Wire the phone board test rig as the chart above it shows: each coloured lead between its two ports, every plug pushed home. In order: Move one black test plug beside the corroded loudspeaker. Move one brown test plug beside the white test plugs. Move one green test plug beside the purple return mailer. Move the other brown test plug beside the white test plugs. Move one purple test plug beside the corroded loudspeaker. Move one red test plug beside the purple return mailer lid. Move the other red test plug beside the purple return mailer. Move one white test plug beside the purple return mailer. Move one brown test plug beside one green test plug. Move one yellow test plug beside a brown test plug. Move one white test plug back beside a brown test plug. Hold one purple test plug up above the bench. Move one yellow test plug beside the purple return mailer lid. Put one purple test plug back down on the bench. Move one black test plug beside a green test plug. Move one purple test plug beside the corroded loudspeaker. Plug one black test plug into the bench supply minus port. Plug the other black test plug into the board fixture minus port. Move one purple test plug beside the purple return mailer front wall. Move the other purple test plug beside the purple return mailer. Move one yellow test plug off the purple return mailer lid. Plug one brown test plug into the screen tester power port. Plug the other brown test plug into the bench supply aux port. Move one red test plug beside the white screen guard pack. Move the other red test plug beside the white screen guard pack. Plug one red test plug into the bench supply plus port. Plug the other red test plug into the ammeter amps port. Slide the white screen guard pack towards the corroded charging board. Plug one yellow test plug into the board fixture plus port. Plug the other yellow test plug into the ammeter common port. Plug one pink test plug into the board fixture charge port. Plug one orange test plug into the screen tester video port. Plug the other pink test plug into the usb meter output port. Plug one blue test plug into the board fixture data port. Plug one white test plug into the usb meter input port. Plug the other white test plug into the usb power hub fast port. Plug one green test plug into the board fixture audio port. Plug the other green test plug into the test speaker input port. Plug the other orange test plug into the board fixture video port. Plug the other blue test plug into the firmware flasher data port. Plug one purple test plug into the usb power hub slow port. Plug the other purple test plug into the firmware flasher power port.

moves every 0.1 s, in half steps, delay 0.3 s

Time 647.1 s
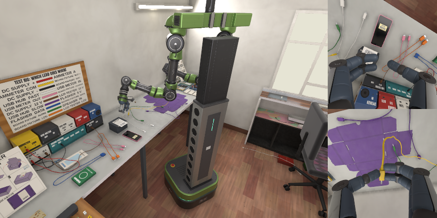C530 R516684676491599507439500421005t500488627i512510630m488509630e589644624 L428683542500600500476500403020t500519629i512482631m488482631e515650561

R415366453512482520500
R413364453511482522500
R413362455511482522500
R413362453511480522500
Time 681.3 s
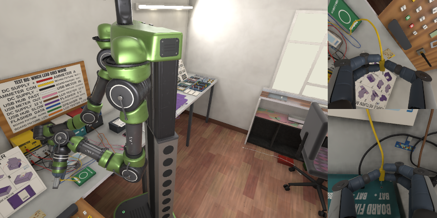C530 R313734488492600504455500411005t500488627i512510630m488509630e391649481 L377690390470595502518507402006t500512628i512488630m488489630e471659386

R493496505
R493496505
R493498505
R493498505
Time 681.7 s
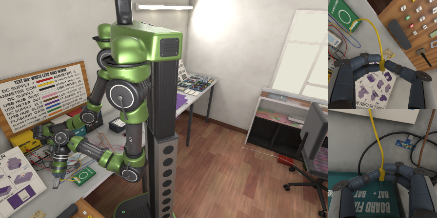C530 R312734488492600503458500409005t500488627i512510630m488509630e390649482 L377690390470595502518507402006t500512628i512488630m488489630e471659386

R498498504
hold
hold
hold
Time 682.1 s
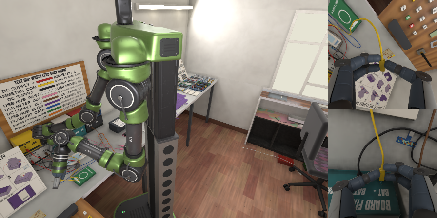C530 R311734489492600503458500409005t500488627i512510630m488509630e388648482 L377690390470595502518507402006t500512628i512488630m488489630e471659386

hold
hold
R502494500
R502492498 Lm500503499
R502492498
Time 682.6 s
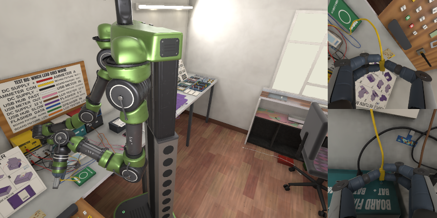C530 R311734490492600503458500409005t500488627i512510630m488509630e388648482 L377690390470595502518507402006t500512628i512488630m488489630e471659386

hold
R502496500t500503499i500497499m500496498
hold
hold
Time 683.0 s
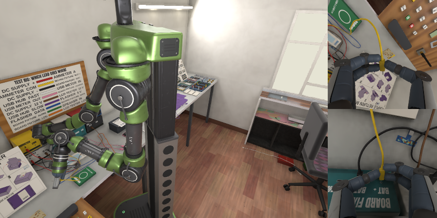C530 R311733489492600503458500409005t500488627i512510630m488509631e389648482 L377690390470595502518507402006t500512628i512488630m488489630e471659386

hold
hold
hold
hold
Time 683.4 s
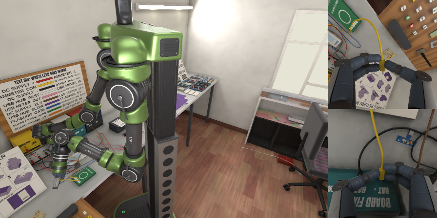C530 R311733489492600503458500409005t500487628i512510630m488510631e389648482 L377690390470595502518507402006t500512628i512488630m488489630e471659386

R500496500t500507496i500495497m500493496
Rt500509495i500493496m500491495
R498494504t500509495
R493494505t500510494i500492496m500490494
R489494509t500512493i500490495m500489493
R487494510t500513492i500489494m500487492
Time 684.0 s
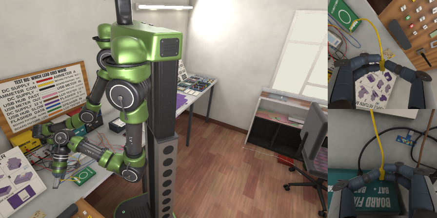C530 R311733489492600503458500409004t500488627i512510630m488509631e389648482 L377690390470595502518507402006t500512628i512488630m488489630e471659386

R487494510
R485492510
R482492512
R480492512
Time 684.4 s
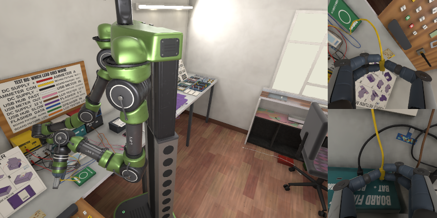C530 R310733490493600503458500409003t500489627i512510629m488509631e387648482 L377690390470595502518507402006t500512628i512488630m488489630e471659386

R482492512
hold
hold
hold
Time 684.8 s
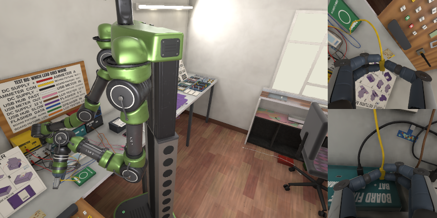C530 R308733491493600503458500409003t500489627i512510630m488510632e385647482 L377690390470595502518507402006t500512628i512488630m488489630e471659386

R493494505
R498496502
hold
R498496502
R498496502
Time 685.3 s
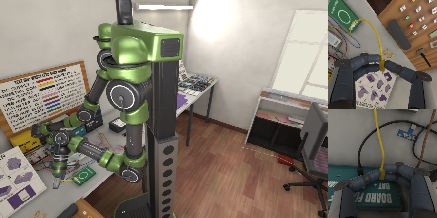C530 R309733491493600503458500409003t500489627i512510630m488510632e385647482 L377690390470595502518508402006t500512628i512488630m488489630e471659386

hold
hold
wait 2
R498496502t500510493i500490495m500488492
Rt500503498i500497498m500496496
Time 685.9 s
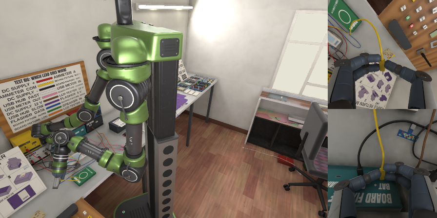C530 R309733491493600503458500409003t500489627i512510630m488510631e386647482 L377690390470595502518507402006t500512628i512488630m488489630e471659386

Rt500495501i500505500m500505498
Rt500492502i500508501m500508499
Rt500492502i500508501m500508499
Rt500494502i500506501
Rt500498501i500502500m500502500
hold
Rt500501500i500499500
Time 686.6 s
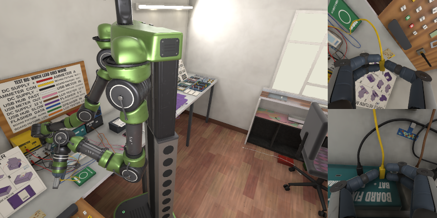C530 R308733491492600504458500409016t500483629i512516630m488516630e386647482 L377690390470595502518507402006t500512628i512488630m488489630e471659386

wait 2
R504498499
R506496497
R511492495
R518482488
R531470480
R548454472500498500500
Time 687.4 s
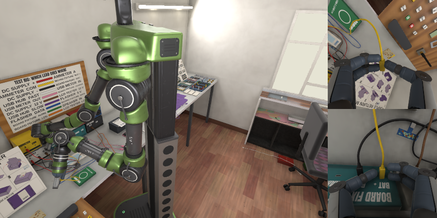C530 R308733491492600504458500409019t500481629i512518631m488518630e386647482 L377690390470595502518507402006t500512628i512488630m488489630e471659386

R567440466500496498500
R591436465498488498500
R615440468499476496500
R636450475497464494500
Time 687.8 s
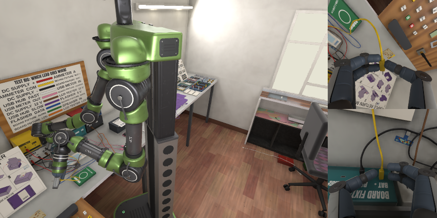C530 R312729489492600503458500409019t500481629i512518631m488518630e392650482 L377690390470596502518507402006t500512628i512488630m488489630e471659386

R650454481499458492500
R649460485499456490500
R643464486499458490500
R620470489499462492500
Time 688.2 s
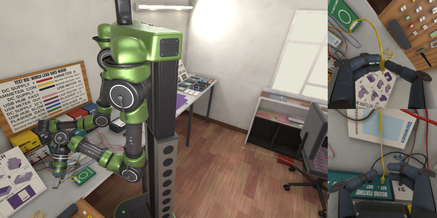C530 R328719483493600502468500405019t500481629i512518631m488518630e411656483 L377690390470596502518507402006t500512628i512488630m488489630e471659386

R594476490499470494500
R563484494499480496500
hold
hold
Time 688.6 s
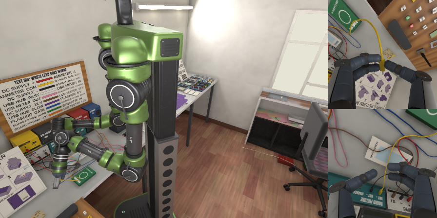C530 R351713481498600500491500400019t500481629i512518631m488518630e433659488 L377690390470595502518507402006t500512628i512488630m488489630e471659386

hold
hold
B500500499
B500500489
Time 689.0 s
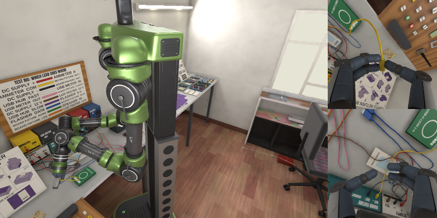C530 R359712480500600500500500400019t500481629i512518631m488518630e441658490 L377690390470595502518507402006t500512628i512488630m488489630e471659386

B500500472
B500500455
B500500445
B500500443
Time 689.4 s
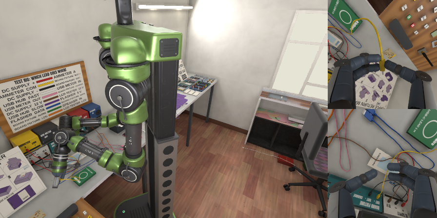C530 R359712481500600500499500400019t500481629i512518631m488518630e441658491 L376690391470595502517507402006t500512628i512488630m488489630e470659386

R502498500 B500500450
B500500464
B500500482
B502499489
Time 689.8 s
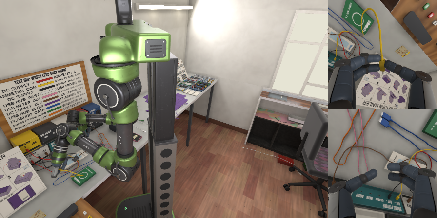C530 R367712499500600500482500402019t500481629i512518631m488518630e448658495 L369690408471595507501507400006t500512628i512488630m488489630e462659387

B505497481
B509495465
B512493451
B514492440
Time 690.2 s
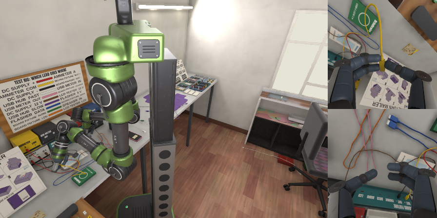C530 R370711505500600500476500403019t500481629i512518631m488518630e452658496 L367690414471595509495507400006t500512628i512488630m488489630e457659388

Lt500495497i500504499 B516490432
B517489427
B517489425
Lt500497499m500504498 B517489427
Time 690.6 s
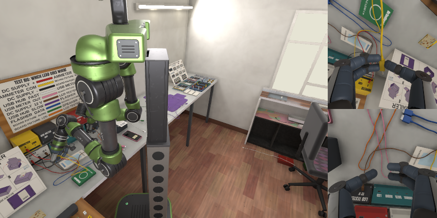C530 R375711522500600500462500407019t500481629i512518631m488518630e454658500 L357690432473595513480507402006t500512628i512488630m488489631e445659392

B516490432
B514491440
B511493451
B508495465
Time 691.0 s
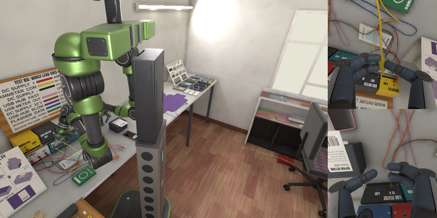C530 R386711545500600500443500418019t500481629i512518631m488518630e459658506 L350690461477596518459507409006t500511627i512488631m488489631e427659402

B504498480
hold
hold
hold
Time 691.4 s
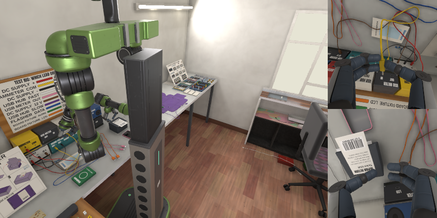C530 R395712557500600500433499426019t500481629i512518631m488518630e463658509 L348690478479596521448507415006t500512628i512489631m488489631e416659411

hold
hold
hold
hold
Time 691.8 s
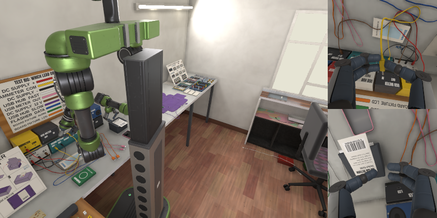C530 R396711557500600500433500426019t500481629i512518631m488518630e463658509 L349690478479595521447507415006t500512628i512489631m488489631e415659412

hold
hold
L487502492498502498500
L468508484495504495500
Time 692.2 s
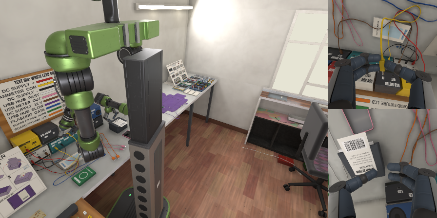C530 R395711557500600500433500426019t500481629i512518631m488518630e463658510 L348690479479596521447507415006t500512628i512489631m488489631e415659412

L439516474491508491500
L416524463487510488500
L393530452484512486500
L380534444480514485500t500495498i500505498m500505498
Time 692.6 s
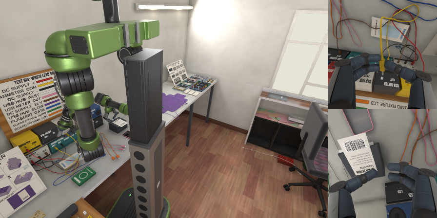C530 R396711557500600500433500426019t500481629i512518631m488518630e463658510 L347691478480596521447507416006t500512628i512489631m488489631e415659413

L370534441478514485500t500495497i500506497m500505497
L370536443478516485500t500494497m500506497
L379538454481514488500i500506497
L391540470485510490500t500494497
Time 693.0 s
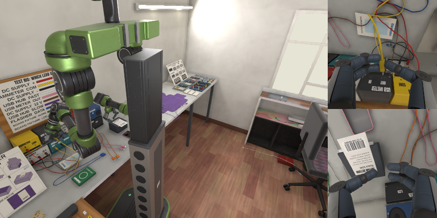C530 R395711557500600500433500426019t500481629i512518631m488518630e463658510 L329696470491599512441504419006t500512628i512489631m488489631e408658419

L414540493491506495500
L434540510
L453536518
L465530520
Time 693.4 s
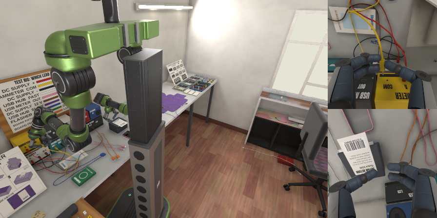C530 R395711557500600500433500426019t500481629i512518631m488518630e463658510 L309703463499600502436501423005t500511628i512489631m488490630e394654426

L478518513
Lt500495497
L498502502t500496498i500504498m500504498
hold
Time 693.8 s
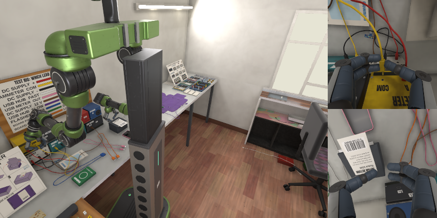C530 R395711557500600500433500426019t500481629i512518631m488518630e463658509 L301709466500600501435500424005t500511628i512489631m488490630e385651430

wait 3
L500494502498502500500
L498492504496502498500
L495490505497502496500
L494494503497502496500
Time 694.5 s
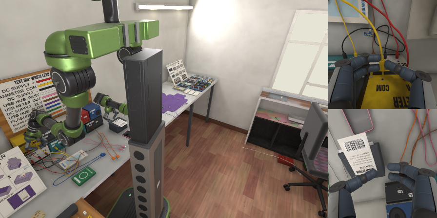C530 R395711557500600500433500426019t500481629i512518631m488518630e463658509 L300709466499600501435500424005t500512628i512489631m488490630e384650431

L494496503
L494498503
L493498505
L493498505
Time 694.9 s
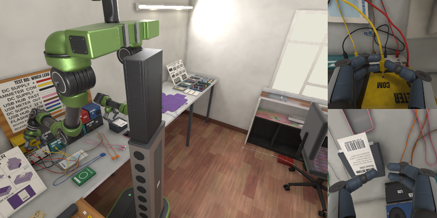C530 R395711557500600500433500426019t500481629i512518631m488518630e463658509 L299708467501600499434500425005t500512628i512489631m488490630e382649433

L496498503
hold
hold
hold
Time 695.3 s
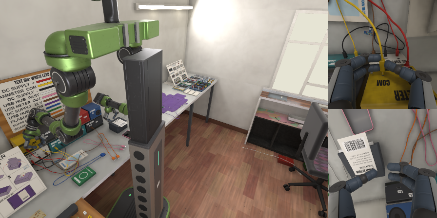C530 R395711557500600500433500426019t500481629i512518631m488518630e463658509 L298708468502600499434500425005t500512628i512489631m488490630e380648434

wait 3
Lt500493496i500507496m500507496
L500498500t500491494i500509495m500508495
L498498502
L493498505t500491495
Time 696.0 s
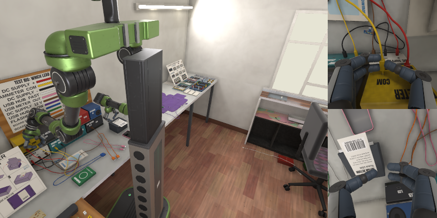C530 R395711557500600500433500426019t500481629i512518631m488518630e463658509 L297708468502600499434500425005t500512628i512489631m488490631e380648434

L489498507500500500500t500490494m500509495
L487496508t500489493i500510494m500510494
L487496508t500488492i500511493m500511493
L485496510t500487492i500512493m500512493
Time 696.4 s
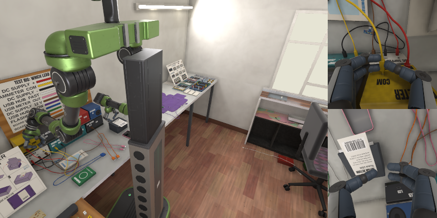C530 R395711557500600500433500426019t500481629i512518631m488518630e463658509 L297708468502600498434500425005t500511627i512489630m488490630e380647434

L485496510
L483494510
L485494510
L487494508
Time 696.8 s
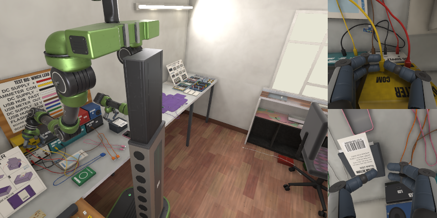C530 R396711557500600500433500426019t500481629i512518631m488518630e463658509 L296709469503600498434500425004t500510627i512489630m488490630e378646436

hold
hold
L498494502
L502494500
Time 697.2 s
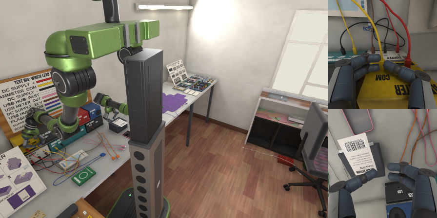C530 R396711557500600500433500426019t500481629i512518631m488518630e463658510 L294709470503600498434500425004t500510627i512489631m488489631e376645437

L504494499
hold
hold
hold
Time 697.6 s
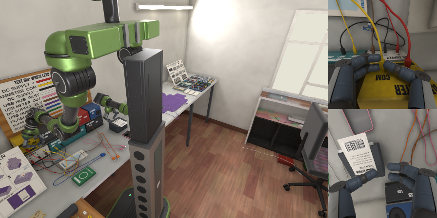C530 R395711557500600500433500426019t500481629i512518631m488518630e463658510 L295709470502600498434500425004t500510627i512489631m488489631e377645436

hold
hold
L502496500
hold
hold
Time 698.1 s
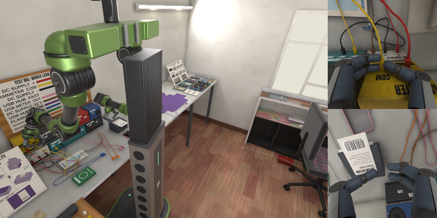C530 R395711557500600500433500426019t500481629i512518631m488518630e463658509 L295709470502600498434500425004t500510627i512489630m488490631e377646436

R518498498500504500500
R536498499500510500500 Lt500492495i500508495m500508495
R563500496500516500500 Lt500501500i500500498m500500498
R577500496500520500500 L504496499t500508502i500494500m500494500
R575498496500520500500 Lt500509503i500493500m500493500
R563498496500518500500 L504496497t500508502i500493500m500493500
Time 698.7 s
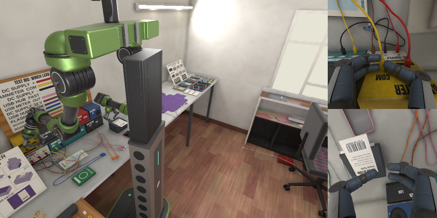C530 R397711557500600500431500427019t500481629i512518631m488518630e465658509 L295709470502600498434500425004t500510627i512489630m488489631e377646436

R541498497 L509494493i500497500m500497500
R520500499 L516488488t500501500
L529472480t500499500
L546454470500498500500
